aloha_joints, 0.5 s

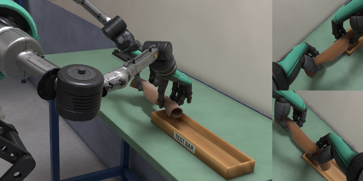R joints 62 72 -55 111 72 -56 24, 531 -261 931, -1 12 -99, 96 27 2, 25, tips 19 21 125, 21 64 126, 4 57 128, -13 54 121, -28 89 109. L joints 113 8 -113 90 66 -52 85, 535 -127 934, 0 -13 -99, -97 23 -4, 26, tips 16 -20 125, 21 -63 126, 4 -60 127, -13 -56 122, -27 -68 109. Torso joints 237. Base. Camera -148 -1257 1427, 46 81 -36, 88 -47 5
[1.979, 0.135, -1.965, 1.569, 1.152, -0.908, 1.490, 0.27, 0.016, -0.020, 0.125, 0.021, -0.063, 0.126, 0.004, -0.060, 0.127, -0.013, -0.056, 0.122, -0.027, -0.068, 0.109, 1.074, 1.252, -0.956, 1.930, 1.258, -0.981, 0.412, 0.26, 0.019, 0.021, 0.125, 0.021, 0.064, 0.126, 0.004, 0.057, 0.128, -0.013, 0.054, 0.121, -0.028, 0.089, 0.109, 0.237, 0.000, 0.000, 0.000]

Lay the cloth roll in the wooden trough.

[1.981, 0.137, -1.964, 1.571, 1.153, -0.908, 1.490, 0.12, 0.018, -0.050, 0.116, 0.020, -0.047, 0.120, 0.004, -0.049, 0.122, -0.012, -0.051, 0.121, -0.028, -0.066, 0.109, 1.077, 1.251, -0.955, 1.932, 1.259, -0.986, 0.413, 0.11, 0.017, 0.049, 0.117, 0.021, 0.051, 0.121, 0.005, 0.044, 0.122, -0.012, 0.051, 0.120, -0.027, 0.089, 0.109, 0.238, 0.000, -0.023, 0.000]
